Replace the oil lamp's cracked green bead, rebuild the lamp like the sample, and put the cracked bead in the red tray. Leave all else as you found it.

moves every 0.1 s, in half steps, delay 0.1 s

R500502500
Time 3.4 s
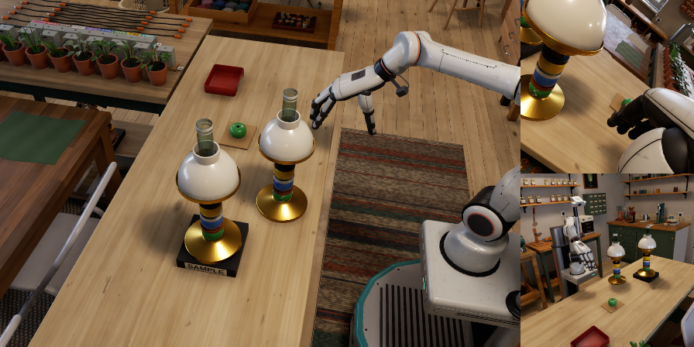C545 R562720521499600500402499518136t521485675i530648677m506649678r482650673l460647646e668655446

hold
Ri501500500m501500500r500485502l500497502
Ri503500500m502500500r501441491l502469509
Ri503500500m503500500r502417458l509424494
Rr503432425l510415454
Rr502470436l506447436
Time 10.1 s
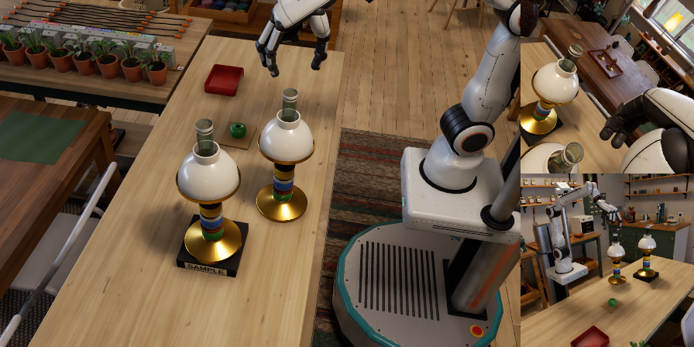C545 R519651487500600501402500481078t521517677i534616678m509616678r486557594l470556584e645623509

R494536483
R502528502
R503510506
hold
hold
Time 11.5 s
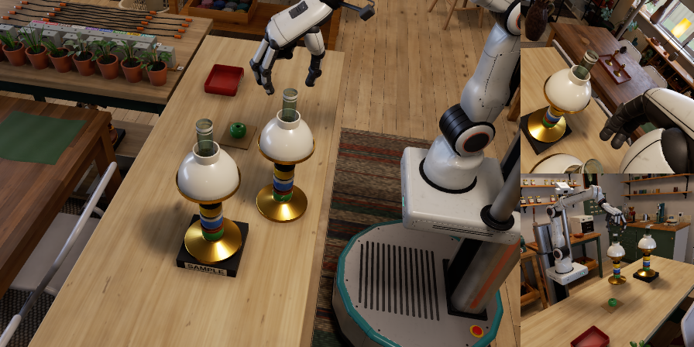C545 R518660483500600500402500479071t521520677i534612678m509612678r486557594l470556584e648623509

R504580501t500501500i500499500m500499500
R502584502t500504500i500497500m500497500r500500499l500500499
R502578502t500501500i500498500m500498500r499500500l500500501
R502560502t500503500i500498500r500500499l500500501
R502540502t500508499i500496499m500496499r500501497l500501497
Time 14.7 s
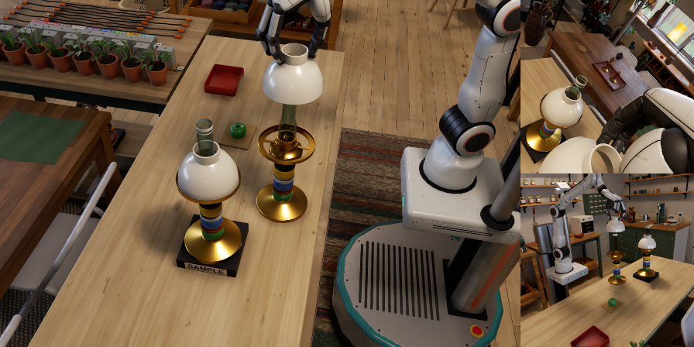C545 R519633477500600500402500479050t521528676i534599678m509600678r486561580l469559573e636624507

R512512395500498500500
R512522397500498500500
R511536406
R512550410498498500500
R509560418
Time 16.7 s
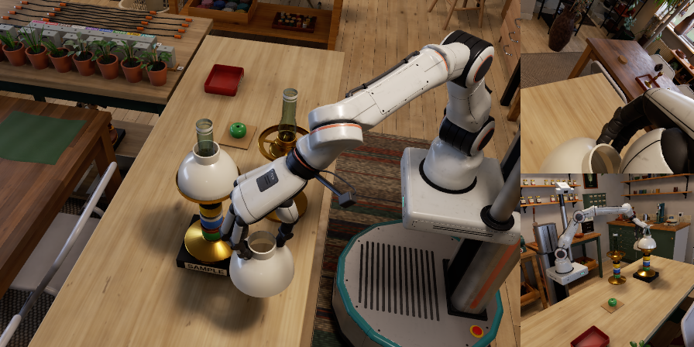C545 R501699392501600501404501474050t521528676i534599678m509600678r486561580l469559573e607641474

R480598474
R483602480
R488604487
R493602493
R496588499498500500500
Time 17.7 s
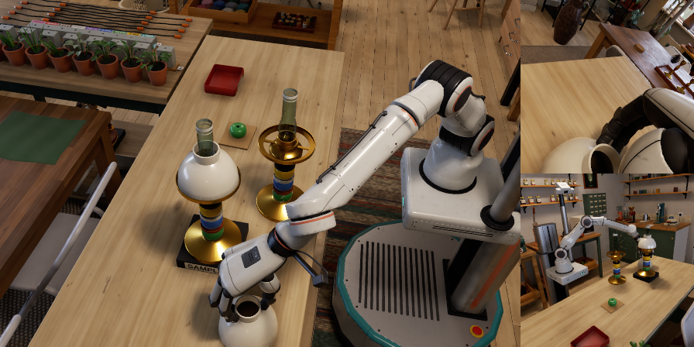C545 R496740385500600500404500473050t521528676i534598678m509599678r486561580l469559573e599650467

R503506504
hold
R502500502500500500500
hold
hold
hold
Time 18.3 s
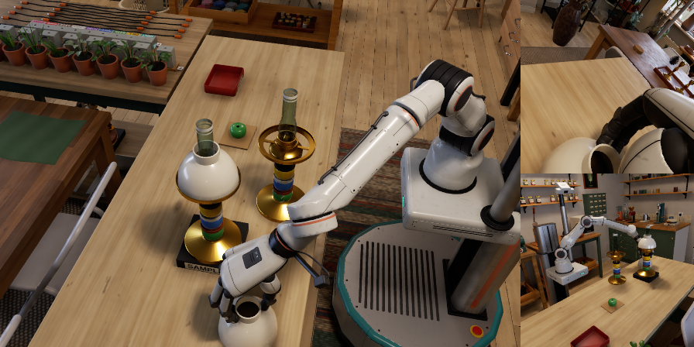C545 R496740385499600500404499473050t521528676i534598678m509599678r486561580l469559573e600649467

R501502504t502514498i499494499m500494498
R501506504500498498500t501506499i500498499m500497499
R503506504t500499500i500501500m500501500
Ri500501500
Rt499498500i500502500m500502500
R502502502t500498500i500502500m500503500
R502482502t500496500i500505500m500506500r500500501l500500501
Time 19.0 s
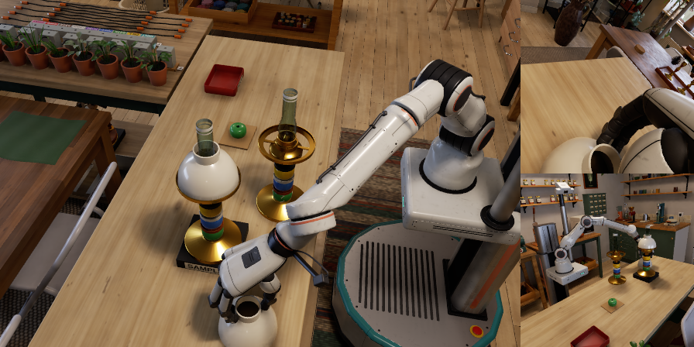C545 R496740385500600500404500473054t521525676i534600678m509601677r486561580l469559573e599650467

R502454502t500499500i500504500m500504500r500499502l500499502
R504422503500502500500t500502500r500496505l501497507
R505404507t500504500m500499500r500497509l501498504
R510394515t500504500r500500506l502497505
R517398524r500500504l501498504
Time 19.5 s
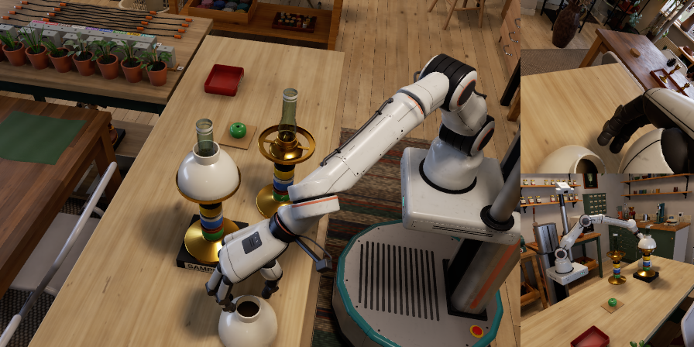C545 R496723386500600500404500473058t521526676i534605678m509605677r486557587l469557578e603645470

R525402535r500500503l501498504
R533408548r500500503
R540418559r500500503l500500502
R548426568502502500500r500500503l500501502
R553438576
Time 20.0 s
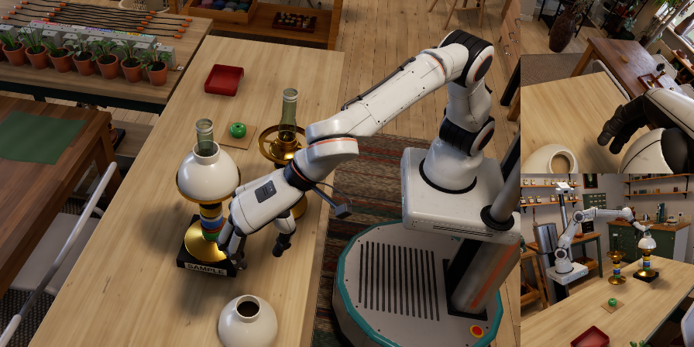C545 R504697398500600499404499474056t522528676i534605678m509605677r486557592l470555583e614634482

R553446582502502498500
R554450584
R552450586502502498500
R547450591
R539450592502502498500
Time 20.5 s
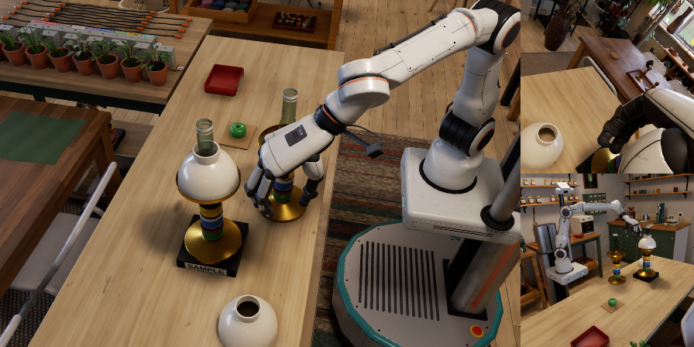C545 R518682420499600499403499476056t521528676i534605678m509605677r486557594l470555584e632625499

R527450595
R517450597
R507450598502502498500
R499452599
R493452600
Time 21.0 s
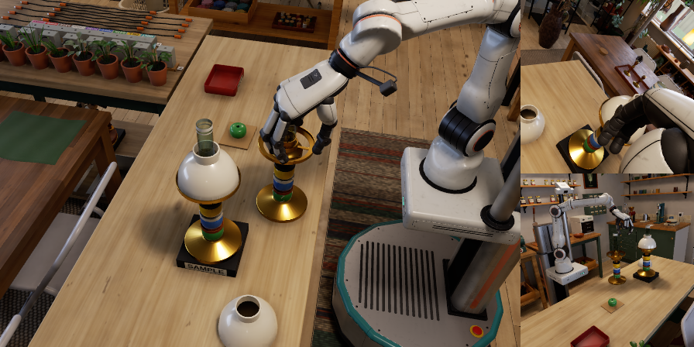C545 R523668446500600499403500477056t521528676i534605678m509605677r486557594l470555584e644623508

R489452600502502500500
R489452598
R491452600502502500500
R491458598
R492470590502502500500
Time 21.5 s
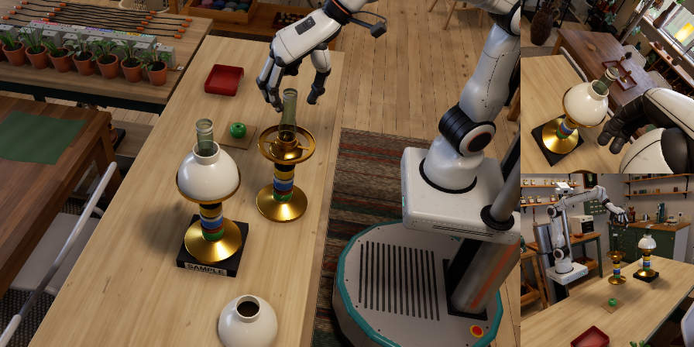C545 R520655472500600499402500478056t521528676i534605678m509605677r486557594l470555584e646623509

R496504559
R500532526
R501532506
hold
hold
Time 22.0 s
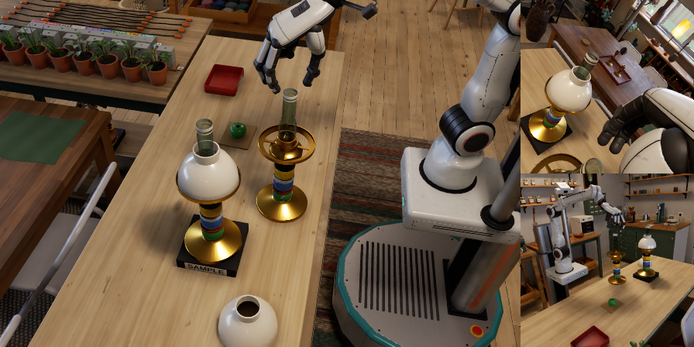C545 R519657483500600500402500479056t521528676i534605678m509605677r486557594l470555584e648623509

hold
R502516500t500502500i500498500m500498500
R502532500t500505500i500496500m500496500
R502544500i500496500
R500548502t500504500i500496500m500496500
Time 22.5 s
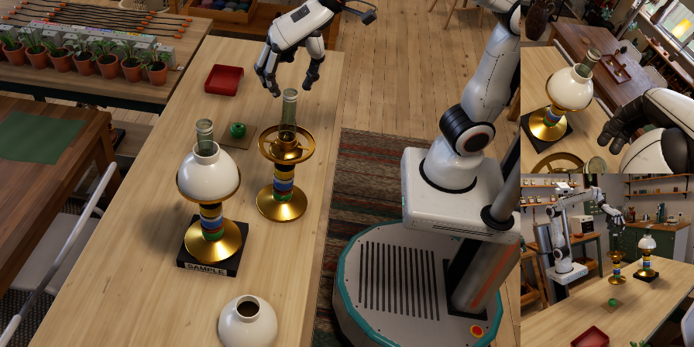C545 R519661482500600501402500479050t522531677i534602678m509602677r486557594l470555584e649623510

R502542502t500504500i500496500m500496500
R502530502t500503500i499499500m500499500r500500499
R502514502t500501500i500499500m500499500r499500500
Rt500504500i500496500m500496500
hold
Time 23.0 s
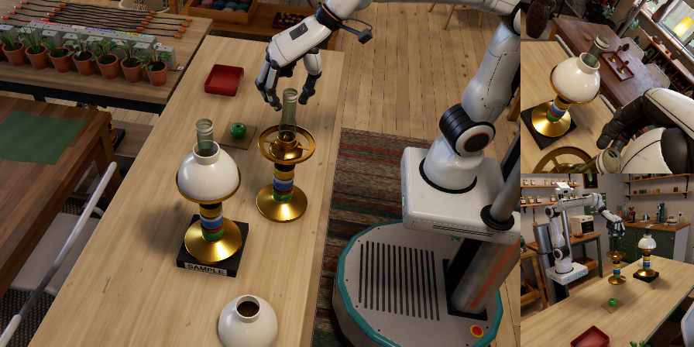C545 R519669482500600501402500479042t522535677i534598678m509598677r486557594l470555584e651624510

Rt500504500i500496500m500496500
Rt499504500i500496500m500496500
Rt499504500i500496500m500496500
Rt500504500i500496500m500496500
Rt500499500i500496500m500496500
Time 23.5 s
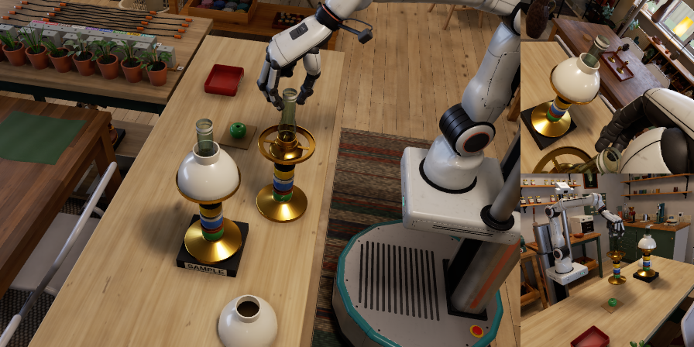C545 R519669482500600501402500479029t521541677i534591678m509592678r485557594l469555584e651624510

Rt500499500i500496500m500501500
Rt500506498i499499499m500499499r500500499
Rt501515497i499498499m500496499r500500496l501501497
Rt502516496i499496498m500494498l501501496
Rt501511497r500500496
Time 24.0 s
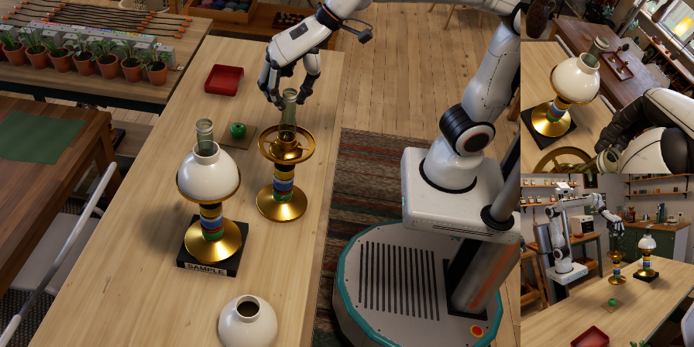C545 R519669482500600501402500479026t521543676i533590678m509591678r485557591l470556582e651624510

Rt501511497r500500496l501501496
Ri499494499r500501496
Rt501512497r500501496l501501497
Rm500493498r500501496l500501497
Ri499494498r500501496l500501497
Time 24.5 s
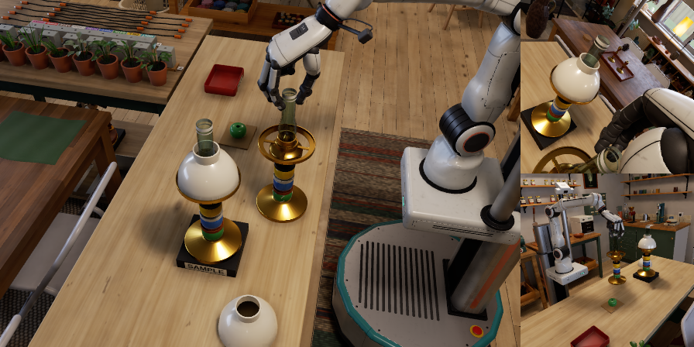C545 R519669482500600501402500479026t521543676i534590678m509591678r486558585l470558577e651624510

Rt501513497r500501496l500501497
R500498502m499493497r500501497l500501497
R500480502t502514496r500501497
R500458502i499494498r499502498
R491438509t502516496i499493498m500492497
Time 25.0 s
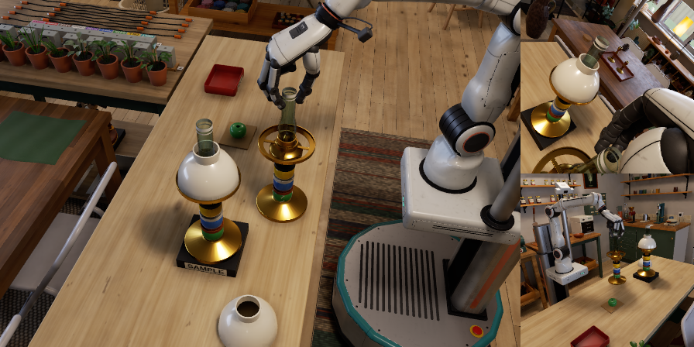C545 R519666482500600500402500479025t521543676i534589678m508590677r486559580l469559573e650623510

R477430521i499492498
R451454539498502498500t501517496
R429486556498504498500
R418514566500504500500
R420526563
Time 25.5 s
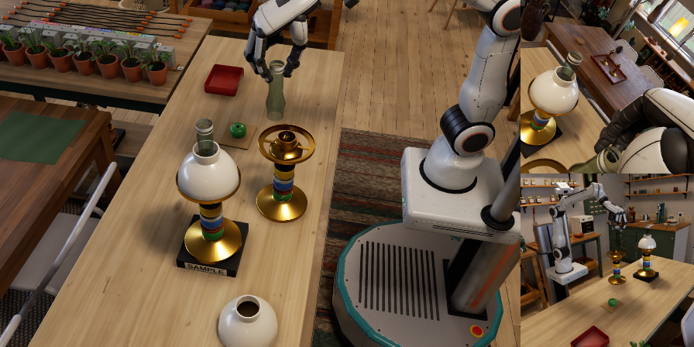C545 R506654492501600500402501480025t521544676i534589678m509590677r485560580l469559572e633624509

R423536561500504502500
R425546561
R431558556500504502500
R437566553
R442572548500504502500
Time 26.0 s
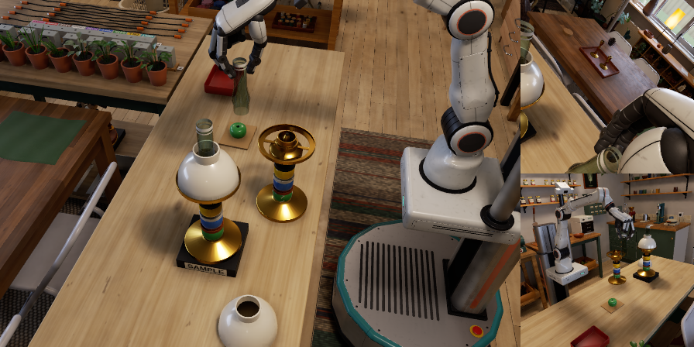C545 R485666507501600500401501483025t521544676i534589678m509590677r485560580l469559572e614629512

R446580546
R451586539501504504500
R456590536
R466594529
R471600526500502502500
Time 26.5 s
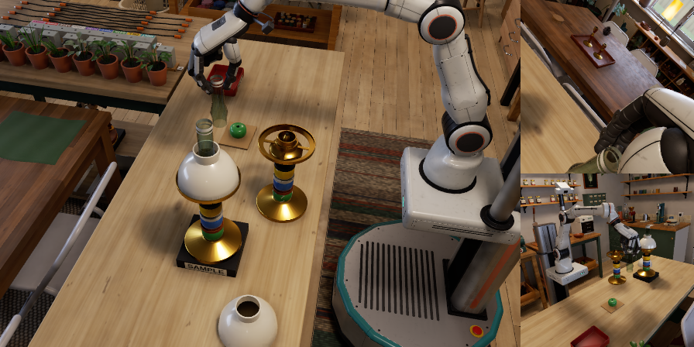C545 R471688518501600500401501485025t521544676i534589678m509590677r485560580l469559572e603635515

R478602519
R484604514
R491604509
R497602504
R502590500
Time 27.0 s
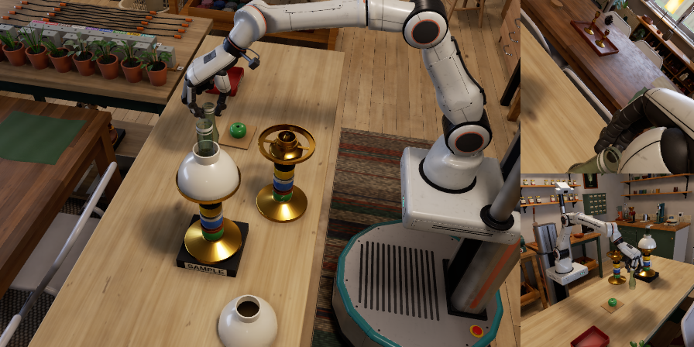C545 R465716523501600500401501486025t521544676i534589678m509590677r485560580l469559572e597638517

R504570499
R504548499
R504528499
R504512499
hold
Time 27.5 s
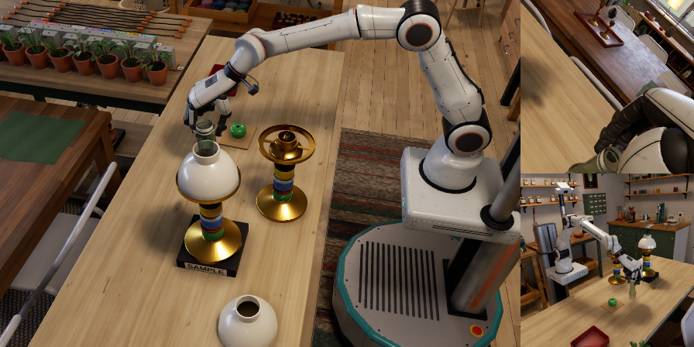C545 R465730523500600500401500486025t521544676i534589678m509590677r485560580l469559572e596640517

hold
R502500500
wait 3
R502504502t502514496i499493498
R502506502500498500500t501506499i499497500m500497499
Rt500499500i500501500m500501500
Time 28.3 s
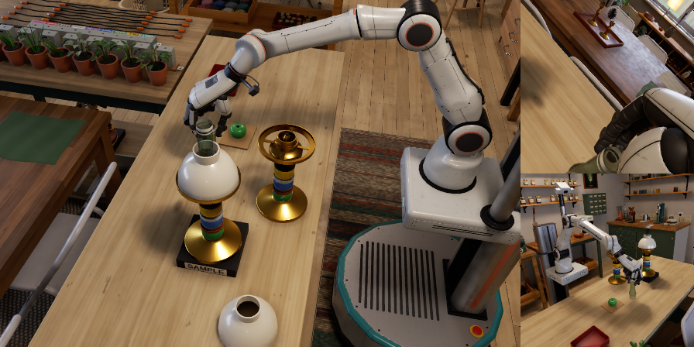C545 R465730523500600500401500486025t521543677i534589678m509590677r485560580l469559572e596640518

R502504502500500500500
Rt500499500i500502500m500502500
R502500502t500498500i500503500m500502500
R502480500t500495500i500505500m500505500r501500501l500500501
R502454500t500492500i500507500m500508500r501496504l499500504
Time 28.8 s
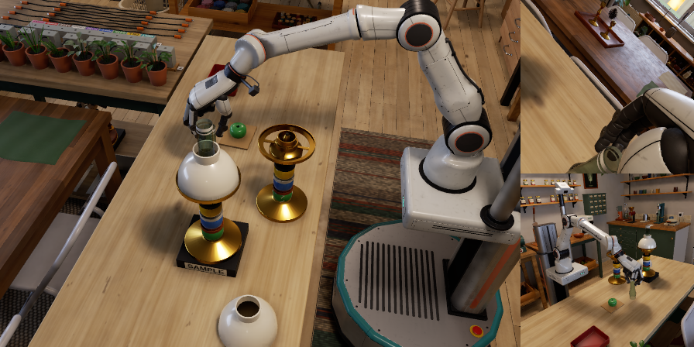C545 R465729523500600500401500486033t521539677i534593678m509594678r486560580l469559573e596639517

R504422499i500506500m500505500r501497509l499499505
R506404499t500499500i500502500m500501500r500499506l501497507
R513400492500502500500t500496500i500505500m500504500r499500504l501499504
R522408483500506500500t500493500i500507500m500507500r499500503
R526428480500516500500i500507500l501500502
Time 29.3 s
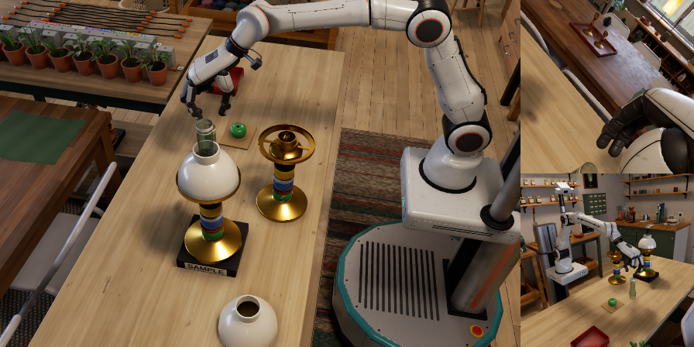C545 R467704521499600500401499488051t521531677i534603678m509603678r486557589l468558580e602635516

R526452482500530498500r500500503l501500503
R530462480500536498500r500500503
R535458475502536500500r500500503l500499502
R543458472502536500500
R546462468502536498500l501499501
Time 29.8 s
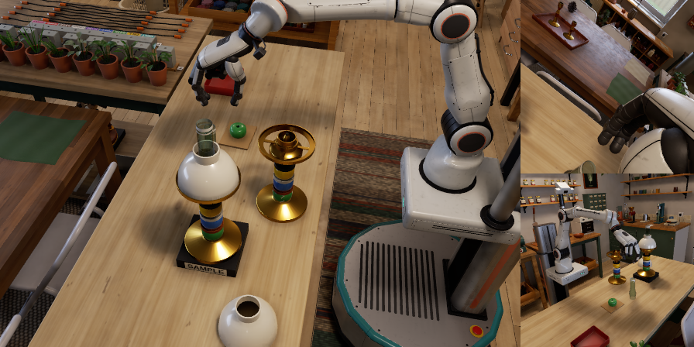C545 R476692514499600499402499520058t521527677i534606678m509606678r486557593l469556584e614630510

R548464465502536498500r500500501l501499501
R549468463502536498500
R548476465502536498500
R544482468502536498500
R541488472502536498500
